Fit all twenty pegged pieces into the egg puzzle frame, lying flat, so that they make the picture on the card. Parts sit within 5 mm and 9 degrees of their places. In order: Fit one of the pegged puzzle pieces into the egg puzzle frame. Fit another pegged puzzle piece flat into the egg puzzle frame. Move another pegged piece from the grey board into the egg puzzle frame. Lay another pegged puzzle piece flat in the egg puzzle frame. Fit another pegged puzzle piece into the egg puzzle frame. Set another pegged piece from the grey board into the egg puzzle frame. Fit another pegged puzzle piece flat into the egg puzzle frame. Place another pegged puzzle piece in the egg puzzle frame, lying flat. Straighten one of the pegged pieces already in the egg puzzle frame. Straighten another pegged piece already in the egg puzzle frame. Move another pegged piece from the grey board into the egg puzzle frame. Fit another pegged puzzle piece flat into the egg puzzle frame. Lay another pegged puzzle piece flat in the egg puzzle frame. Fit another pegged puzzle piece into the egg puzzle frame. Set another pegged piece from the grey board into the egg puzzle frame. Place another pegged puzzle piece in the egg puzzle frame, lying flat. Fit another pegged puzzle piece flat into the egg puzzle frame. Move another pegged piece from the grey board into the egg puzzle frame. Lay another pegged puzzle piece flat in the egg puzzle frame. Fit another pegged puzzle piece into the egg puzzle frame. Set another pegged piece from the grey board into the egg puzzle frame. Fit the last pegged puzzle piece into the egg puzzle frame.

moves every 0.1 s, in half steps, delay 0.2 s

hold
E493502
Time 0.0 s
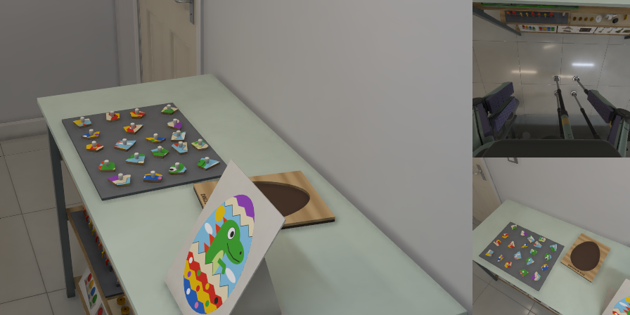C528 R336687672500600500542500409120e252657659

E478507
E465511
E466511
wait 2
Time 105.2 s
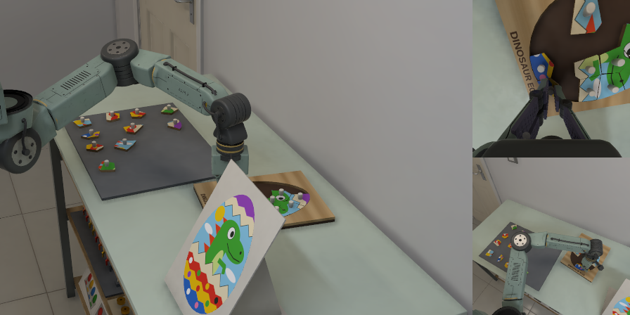C528 R503728613500600500600500506009e435661672

R500502500500500500500
hold
hold
hold
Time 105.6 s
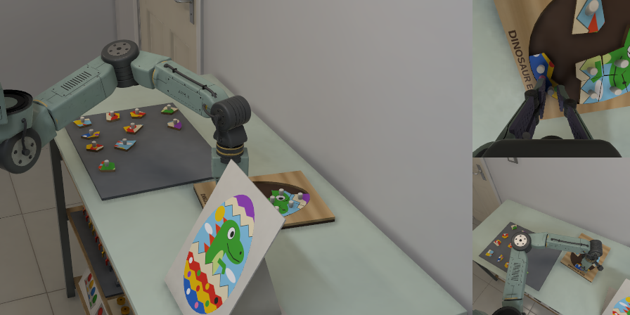C528 R503729613500600500600500507020e435662672

R501480498
R497460501500502500508
R484450509500510500500
R468458523500520500500
R449466535500528500500
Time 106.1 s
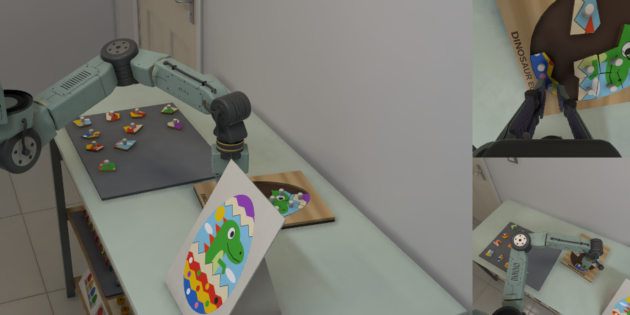C528 R503725613500600500600500506022e434661672

R434476546500530500500e432488541
R421486554500530500500
R412494560499530502500
R407498562499530502500
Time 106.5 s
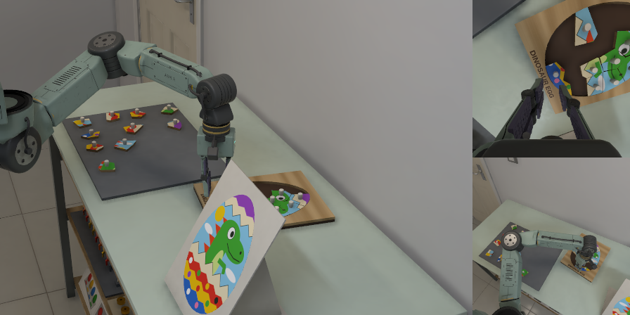C528 R493718620500600500599499489028e424658679

R408500565501528503500e394514545
R407500564501530503500e391514537
R407500564499530502500e387522531
R407502564499530502500e385528524
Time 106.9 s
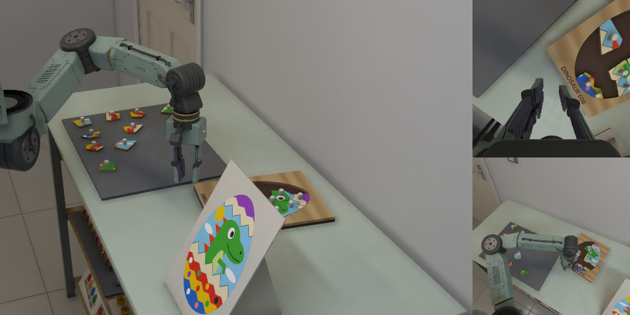C528 R477717631501600500596499471028e404660689

R409502563499530502500e384530515
R409500563501530503500
R407500564501530503500
R408500565502528501500e381534489
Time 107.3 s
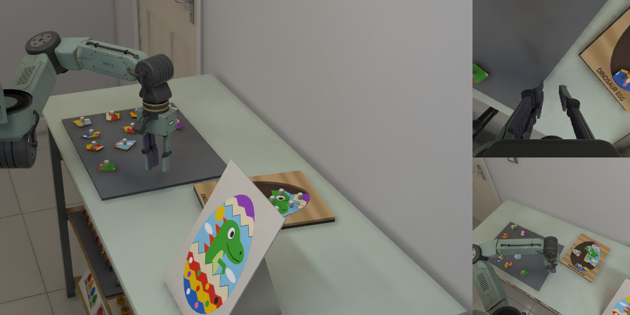C528 R456717646501600500586499449028e380665694

R408502565500530500500e372506471
R415502558499530502500e383504466
R419504553501530503500e395500460
R435510544501530503500e416500463
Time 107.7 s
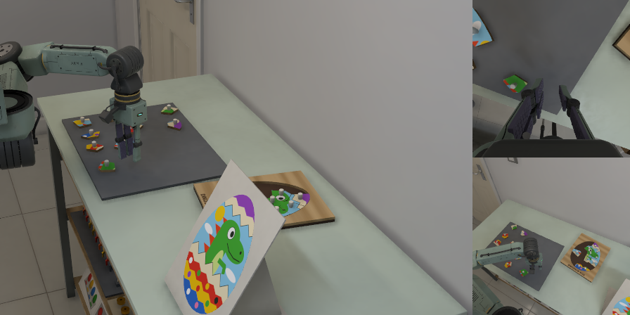C528 R437717659501600500573499432028e354671692

R451514535499528502500e439502469
R468518523500522500500
R482518515500516500500
R492516505
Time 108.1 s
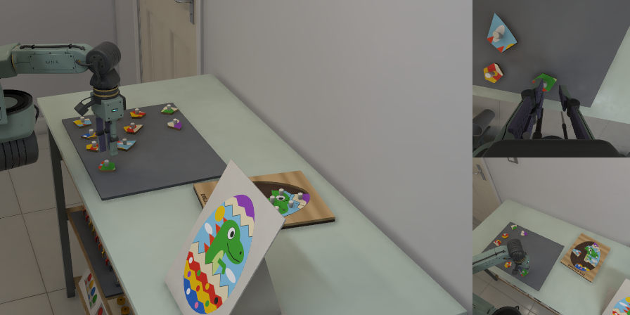C528 R423719668500600500557500418028e335672684

R499510502
R500506500
R500502500
hold
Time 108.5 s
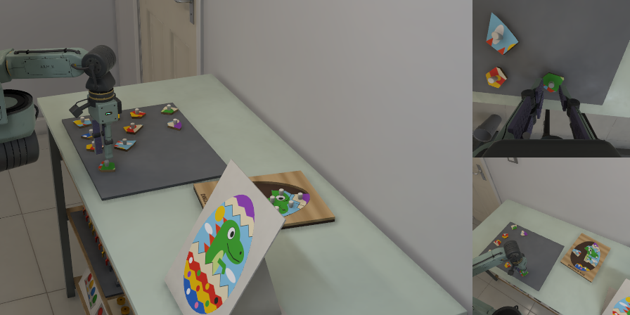C528 R421722670500600500551500414028e332675683

hold
R500514500
R498528499
R498530499
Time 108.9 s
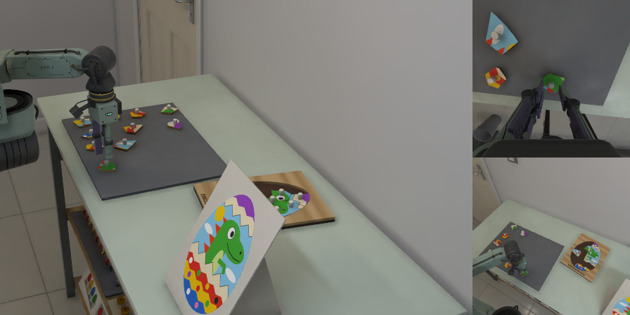C528 R421722670500600500551500414028e332675683

R500524500500500500472
R500516500
R500510500
R500504500
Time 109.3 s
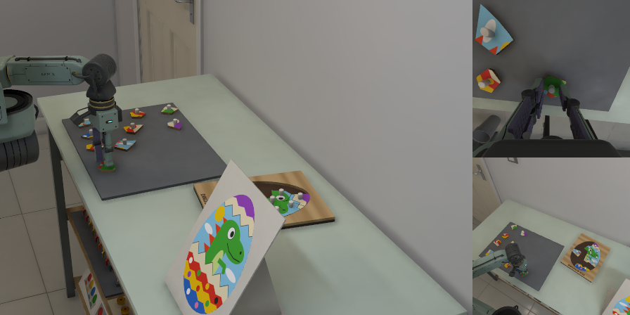C528 R420728670500600500551500414026e332679683

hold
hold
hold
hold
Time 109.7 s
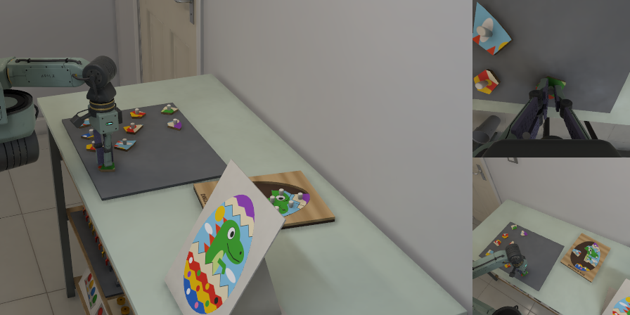C528 R420729670500600500551500414010e332679683

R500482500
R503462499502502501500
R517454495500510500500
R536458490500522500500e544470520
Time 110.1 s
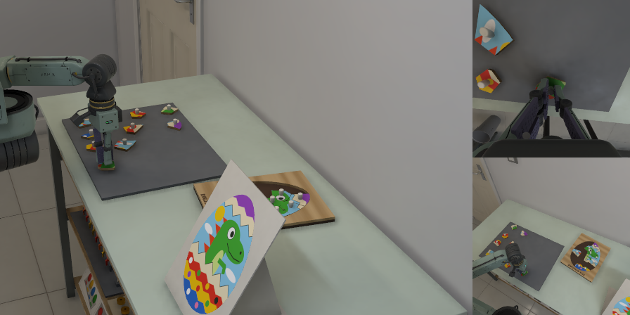C528 R420726670500600500551500414009e332679683

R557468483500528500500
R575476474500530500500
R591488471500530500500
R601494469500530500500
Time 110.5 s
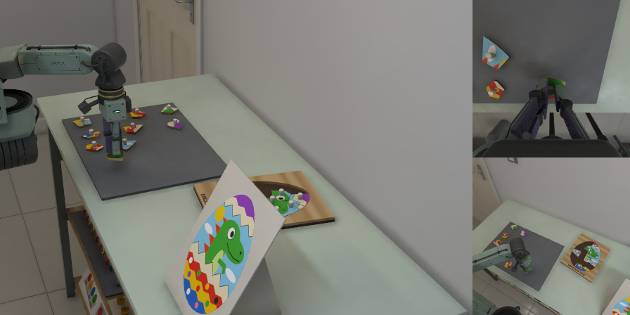C528 R429718667500600500538500407011e340673687

R603498467501530498500e619486524
R606500466501530498500e618484515
R603500467499530497500
R603500467499530497500
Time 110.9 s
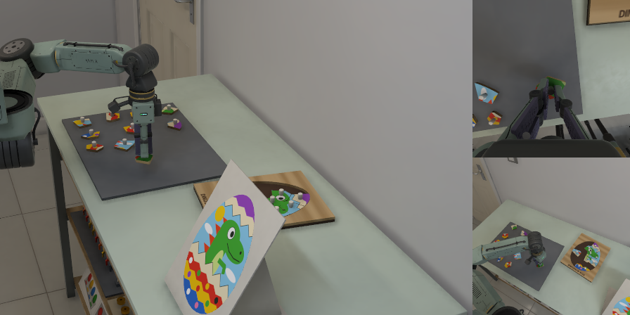C528 R450717661499600500517500401009e364670694

R603502467501530498500
R603502467501530498500
R605500468501530498500e607498479
R603500469501530498500e601496473
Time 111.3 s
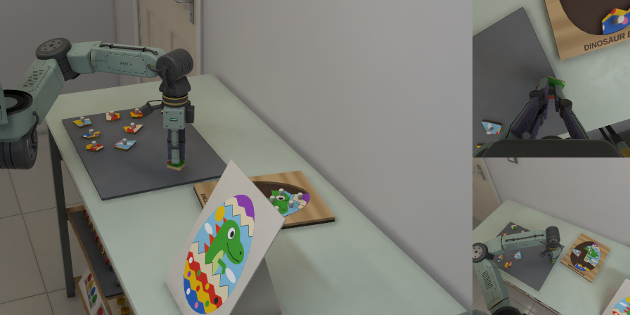C528 R471717654499600500495500400009e389669694

R603500469501530498500e597498467
R605500468499530497500e597502461
R605500468499530497500e595504456
R605500468501530498500e591502450
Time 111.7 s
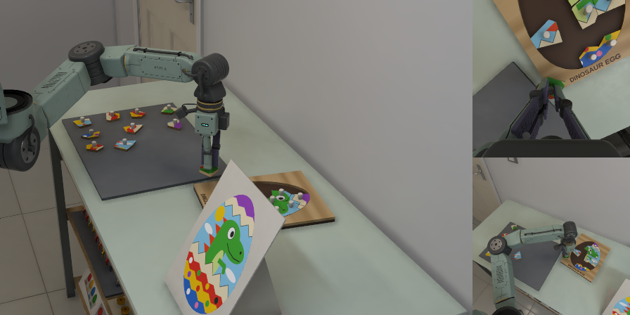C528 R490717648499600500476500403009e411668688

R598504472501530498500
R588506475501530498500
R574508478501530496500
R557512483501530496500
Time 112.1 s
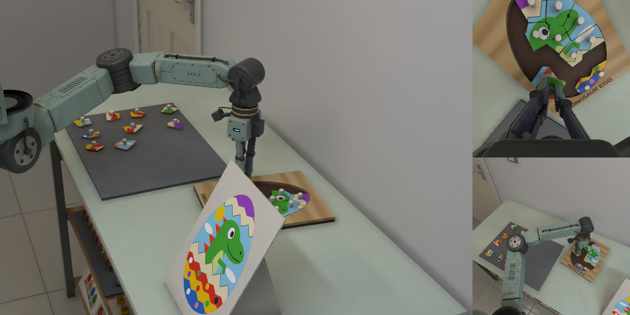C528 R513717640499600500454499411009e430669678

R537516492501524498500
R520518497500516500500
R508514501
R504510501
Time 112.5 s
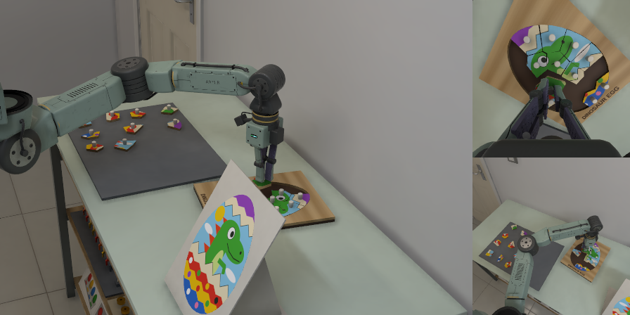C528 R523719636499600500439500421009e441671670

hold
R500502500
hold
hold
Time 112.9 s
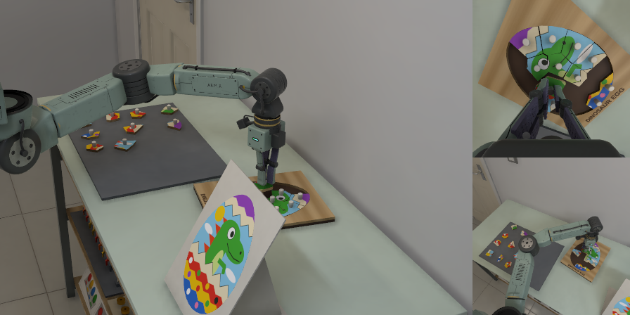C528 R525722637500600500436500423009e442673669

R500516500498502499500e497500503
R500530500498504499500e495512507
R499534502500504500500e498516506
R500524500e499510502
R500518500
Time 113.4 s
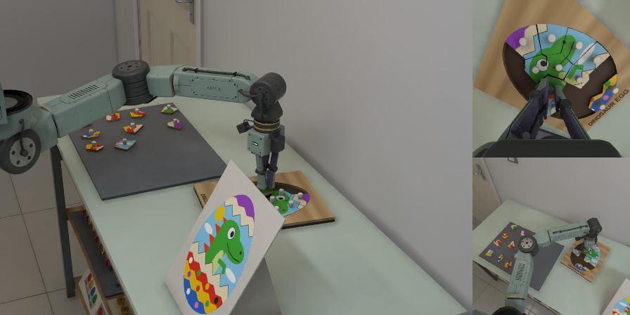C528 R525725637500600500435499424009e441674670

R500510500500500500511
R500506500
hold
hold
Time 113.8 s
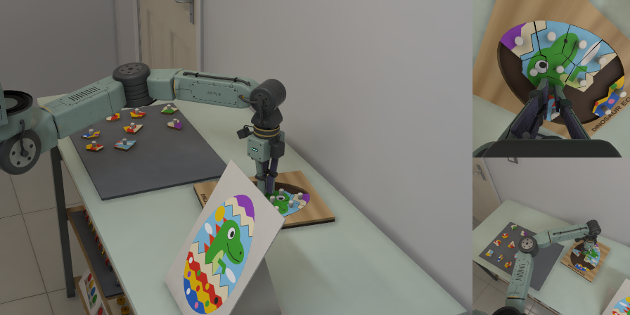C528 R525728637500600500434500424010e441675670

hold
hold
R500482500
R497462503500502500508
R483452511500514500500
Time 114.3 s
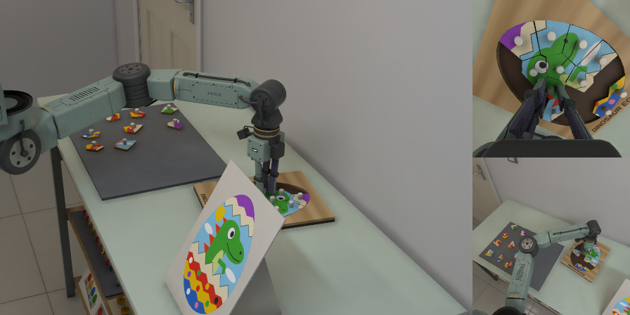C528 R525729637500600500435500424020e441676670

R468456523500526500500
R448466537500534500500
R432476548500536500500e435490551
R415486558500536500500e417494559
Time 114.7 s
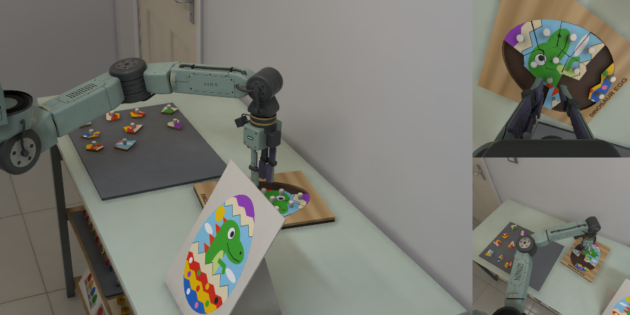C528 R521721639500600500428500431028e438672672

R407494562500536500500e406500559
R405500563499536502500e404510554
R401500566499538502500e399510549
R401500566499538502500e398510542
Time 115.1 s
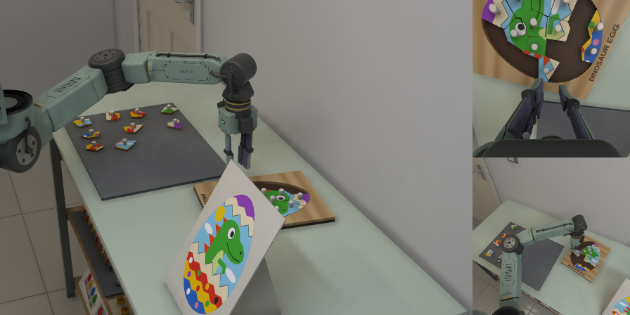C528 R508717648501600500414501449028e422671684

R404500565499536502500e395486530
R403500567499536502500e389482524
R404500565499536502500e391496518
R404500565499538502500e395512513
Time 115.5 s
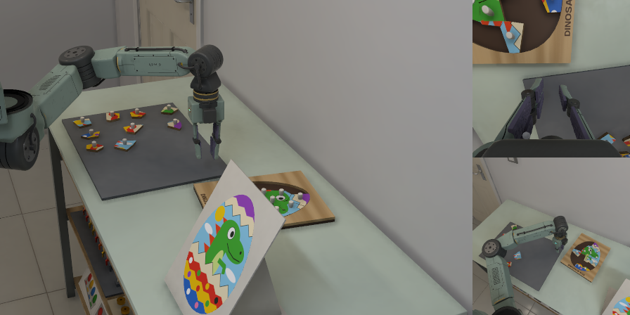C528 R485717663501600500403501477028e401672692

R401502566499538502500e390500505
R401500566500536500500e387488495
R404500565502536501500e395494490
R404500565501538503500e405508487
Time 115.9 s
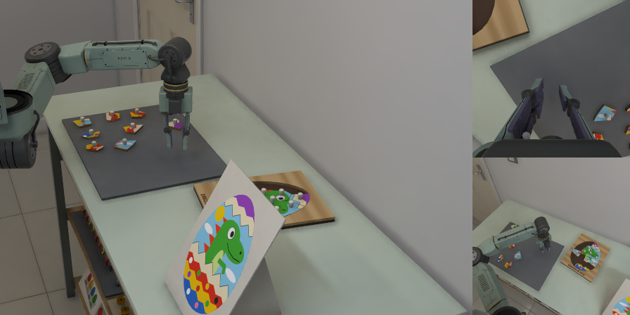C528 R465717677500600500400500503028e378672695

R407500564499538502500e408498479
R412502562499536502500e410488474
R418504555500536500500e422496474
R432510546500538500500e439514480
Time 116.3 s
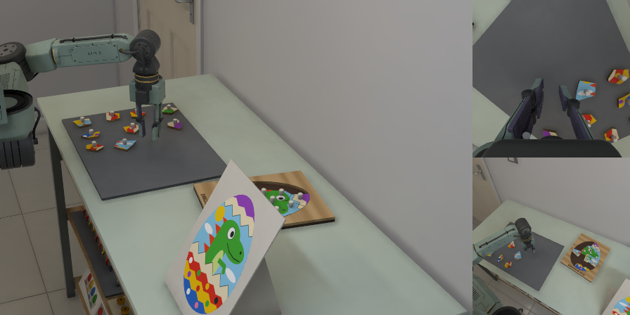C528 R447717689500600500403500526028e356672692

R447514536502536501500
R466518524501528503500
R480518514501520503500
R492514505500510500500
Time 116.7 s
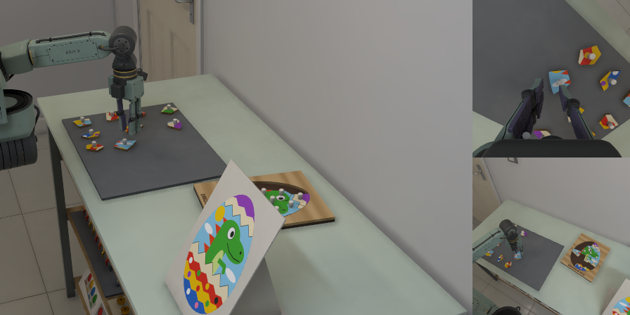C528 R431719700501600500415501553028e342673688

R497510501
hold
hold
hold
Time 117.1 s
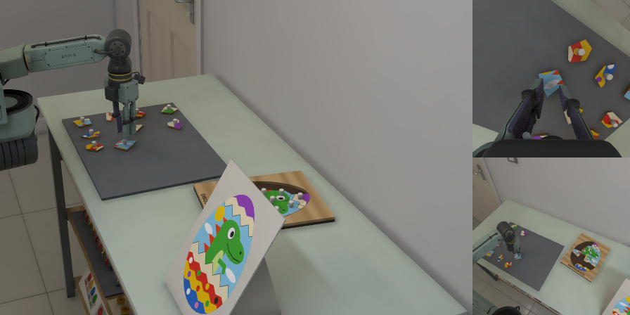C528 R428722702500600500420500560028e340676687

hold
R500514500
R498528499
R498532499
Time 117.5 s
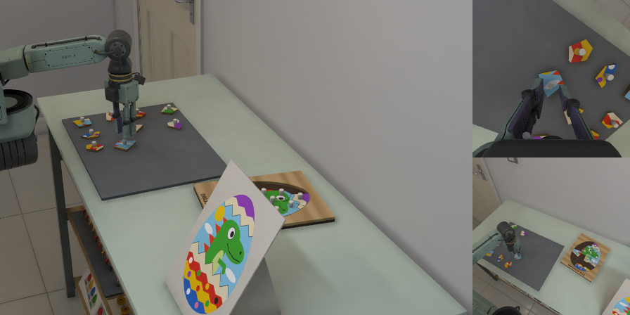C528 R428722702500600500420500560028e340676687

R500526500500500500472e498506499
R500516500
R500510500
hold
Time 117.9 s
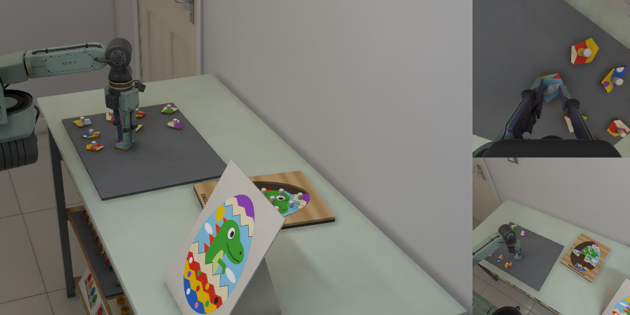C528 R428727702500600500420500560028e340679687

hold
hold
hold
hold
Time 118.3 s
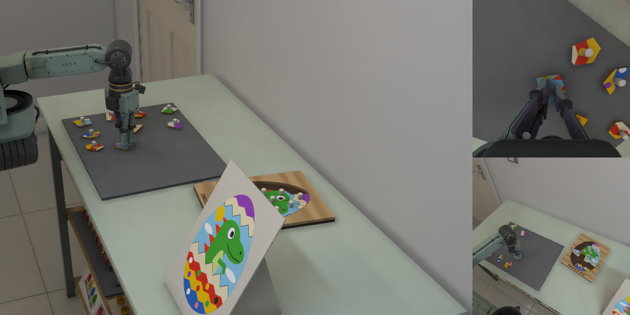C528 R428729702500600500420500560010e339679687

R500480500
R503462499500498500500
R513454494500486500500
R526460486500472500500
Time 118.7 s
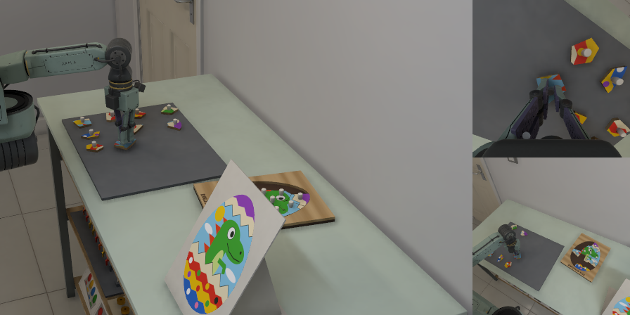C528 R428728702500600500420500560009e339679687

R543468475499462502500e538464512
R557478467500460500500
R569486461500458500500
R575494457500460500500
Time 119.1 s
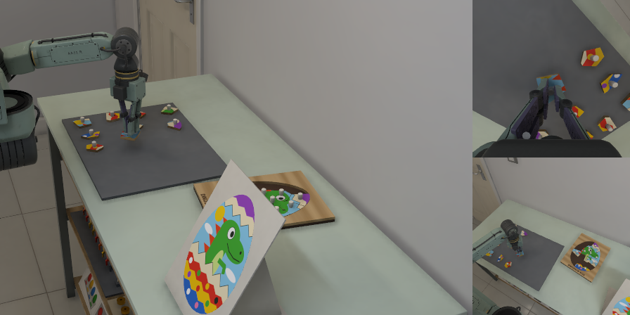C528 R434718698500600500409500542009e344673689

R580498455500458500500e573476516
R580500455500458500500e574476512
R580500455500458500500e578478509
R580500455501460498500e579482505
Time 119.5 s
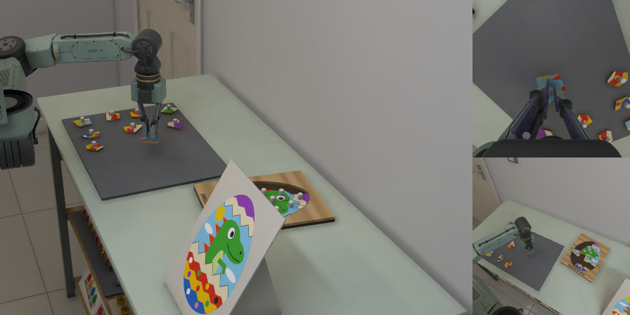C528 R448717691499600500402500518009e359668692

R578500456501460498500e576482502
R577500458501460498500e577484498
R578500456500458500500e580486495
R580500455500458500500e580486491
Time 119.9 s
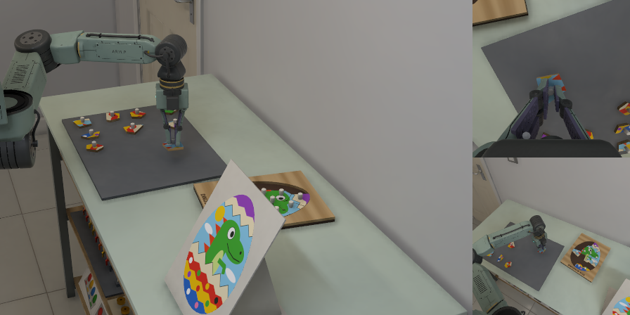C528 R466717680500600500401500485009e375663693

R580500455501458498500e579486486
R578500456501460498500e579486482
R578500454500460500500
R578500456500460500500
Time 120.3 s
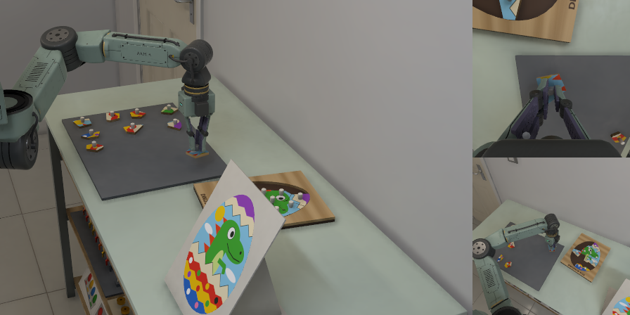C528 R481717672499600500408500460009e393660691

R578500456501460498500
R577500458501458498500e574492467
R580498457501458498500e576492462
R578500456501460498500e572496460
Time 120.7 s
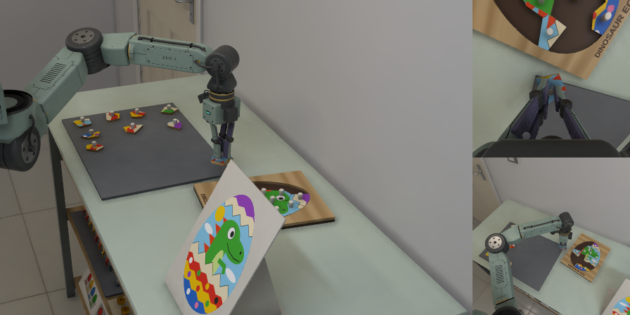C528 R497717663499600500423499436009e410659686

R573502456501460498500e570502459
R567504461501458498500e564502459
R553508470501460498500e551504465
R542510477501462498500e537508473
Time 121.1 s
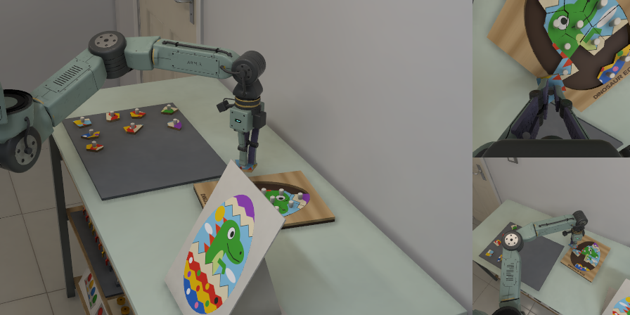C528 R515717653499600500449500414009e426658677

R527514484500470500500e526504480
R516516491498478499500e514506490
R508514496
R503512499
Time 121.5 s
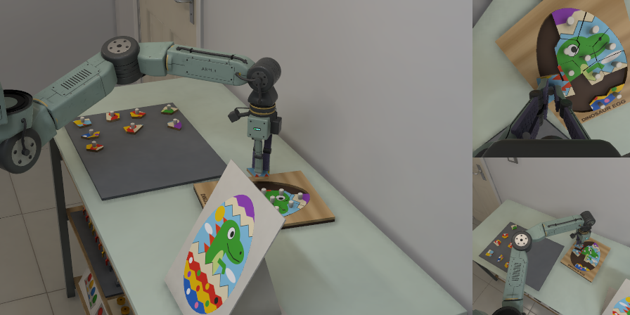C528 R523720648499600500472500404009e435659671

hold
hold
hold
R500516500
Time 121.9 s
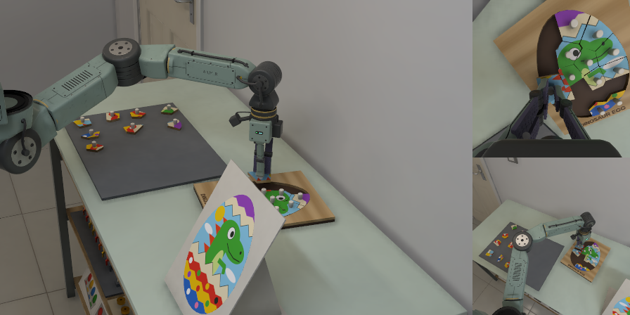C528 R523722648500600500474500403009e436661671

R500530500
R500534500502498501500
R502526501
R500518500500500500500
R500512500500500500511
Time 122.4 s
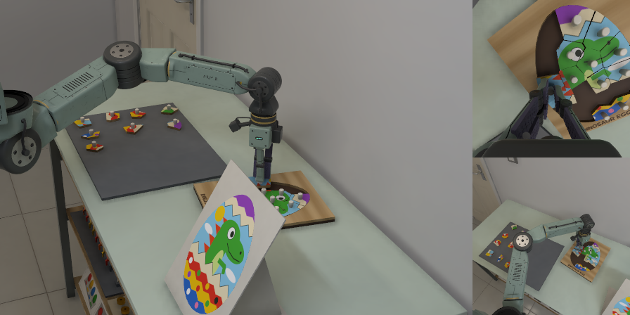C528 R523726648500600500474500403009e436663672

hold
hold
hold
hold
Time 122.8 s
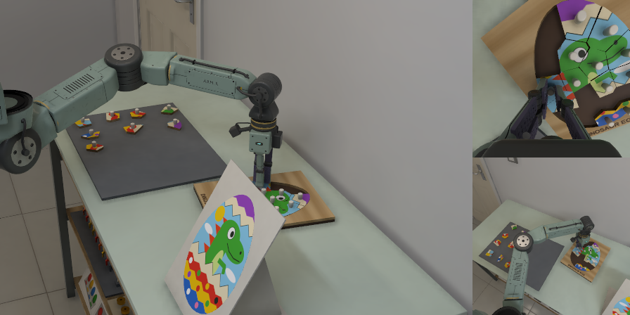C528 R523729648500600500475500403013e436664672

hold
R500480500
R499462504500502500507e492478497
R491450514498512499500e487470502
R479454529500524500500e474478514
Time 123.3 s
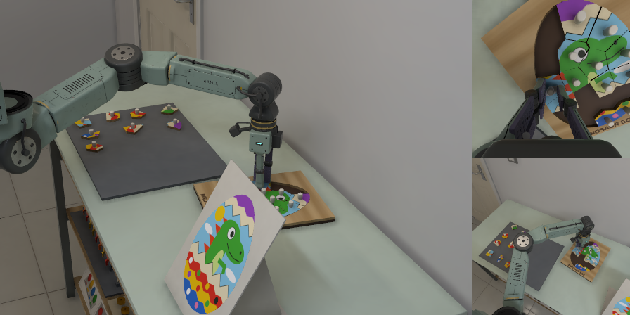C528 R523728648500600500475500403020e436664672

R465464549500532500500e460490528
R455476566500534500500e448494537
R446488578500534500500e439496539
R441494585500536500500e434498540
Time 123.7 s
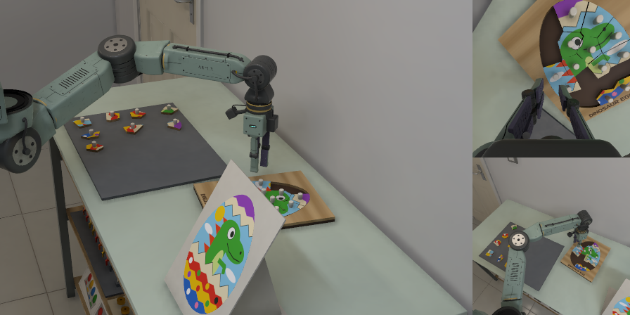C528 R519719654500600500461500408027e431659674

R439498586499534502500e435504538
R437500590499534502500e434506536
R438502588500534500500e435508532
R438500588500534500500e437508528
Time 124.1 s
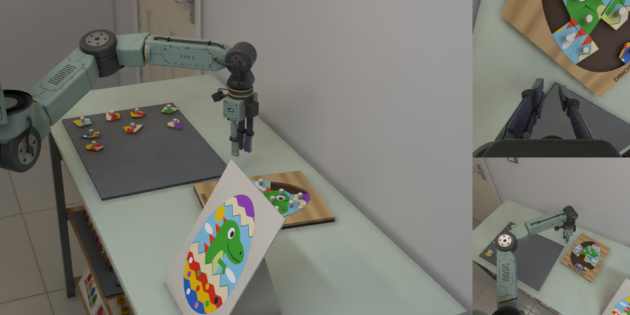C528 R509717668501600500442500418027e418659683

R439498586500534500500e441508523
R437500590502536501500e441510521
R437502590502536501500e444512518
R439500586500534500500e448510515
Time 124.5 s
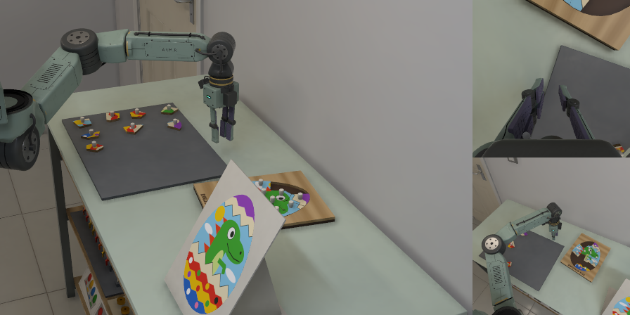C528 R495717689501600500422500437027e404661689

R438500588499534502500e451512512
R437500590499534502500e456510510
R437500590502534501500e459508508
R439502586502534501500e462508505
